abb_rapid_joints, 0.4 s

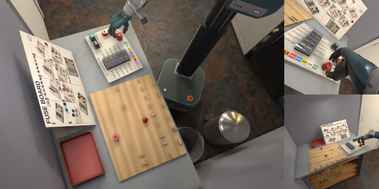R joints -55 19 44 124 25 -53 33, 185 -486 65, 0 -1 -100, 69 -73 1, 38, tips 14 20 125, 24 73 125, 6 74 125, -10 40 66, -21 39 60. Torso joints 872. Base. Camera 796 -244 1045, -32 -2 -95, -31 95 8
MoveAbsJ [-54.6,19.0,43.7,124.2,24.9,-52.8,32.8], vmax, fine, tool0;
g_MoveTo 38.2;
Set_thumb [14.4,20.1,124.5];
Set_index [23.5,72.9,124.9];
Set_middle [6.5,73.7,125.2];
Set_ring [-10.2,40.5,65.9];
Set_little [-21.3,39.1,59.7];
Set_torso [872.0];
Set_base [0.0,0.0,0.0];

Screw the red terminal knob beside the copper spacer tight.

MoveAbsJ [-54.3,19.1,43.5,123.9,24.8,-52.7,32.8], vmax, fine, tool0;
g_MoveTo 38.5;
Set_thumb [14.3,19.4,124.5];
Set_index [23.5,73.0,124.9];
Set_middle [6.4,74.4,125.2];
Set_ring [-10.3,40.6,65.9];
Set_little [-20.8,38.8,59.8];
